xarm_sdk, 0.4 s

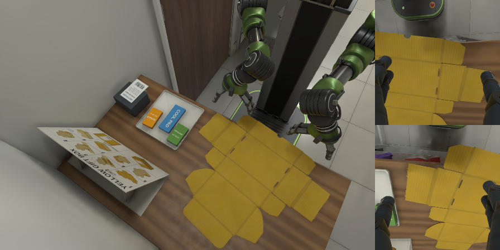R 440 -97 149, 9 6 -99, -17 98 5, 126, tips 0 -75 146, 12 74 147, -12 74 147. L 449 211 154, -7 -6 -100, 16 98 -7, 126, tips 0 75 145, 12 -74 147, -12 -74 147. Base. Camera 930 103 979, -34 -32 -88, -55 83 -9
right.set_servo_cartesian([440.5, -96.5, 148.6, 177.4, 5.7, -170.3])
right.set_gripper_position(850)
right.move_thumb(0.0, -74.8, 145.6)
right.move_index(11.5, 73.6, 146.7)
right.move_middle(-11.5, 73.6, 146.7)
left.set_servo_cartesian([448.5, 211.2, 153.5, -175.7, -3.6, 170.4])
left.set_gripper_position(850)
left.move_thumb(0.0, 75.2, 145.4)
left.move_index(11.5, -74.1, 146.5)
left.move_middle(-11.5, -74.1, 146.5)
base.move(0.0, 0.0, 0.0)

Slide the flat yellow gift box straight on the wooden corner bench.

right.set_servo_cartesian([461.2, -93.6, 124.8, 176.9, 3.9, -158.6])
left.set_servo_cartesian([479.5, 221.9, 134.8, -171.1, -4.2, 151.0])
base.move(0.2, 0.2, 0.0)
